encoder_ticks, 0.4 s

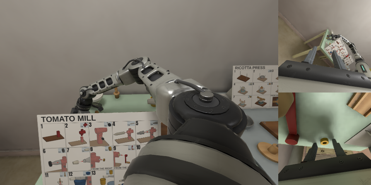R joints 84 51 -112 73 -56 44 -61, 542 -269 22, 21 45 -87, -90 43 0, 50. L joints 95 79 -104 69 -14 80 132, 464 395 253, 29 -90 -32, -56 -44 70, 51. Torso joints 467. Base. Head -63 34. Camera 80 -79 499, 38 -74 -56, -89 -45 0
3000,2625,774,2875,1409,2552,1355,50,3125,2946,865,2832,1894,2960,3555,51,467,0,0,2048,1331,2434

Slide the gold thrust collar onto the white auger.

2994,2619,775,2870,1410,2546,1353,10,3125,2946,865,2832,1894,2960,3554,51,467,0,0,2048,1331,2434
